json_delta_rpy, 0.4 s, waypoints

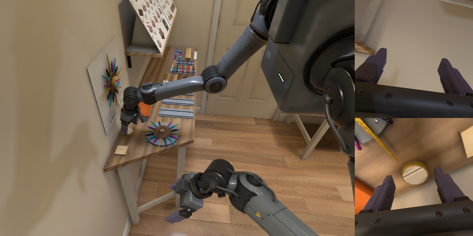R 597 -213 52, 18 -8 -98, 38 92 0, 72. L 330 210 156, 56 0 -83, 0 100 0, 94. Base. Camera 305 520 794, 5 -74 -67, -100 -9 3

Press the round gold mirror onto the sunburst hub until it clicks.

{"right": {"position": {"x": 13.5, "y": -5.5, "z": -15.0}}, "left": {"position": {"x": -0.1, "y": 0.0, "z": 0.0}}, "base": {"forward": -0.1, "left": -0.1, "turn_left": 0.0}}
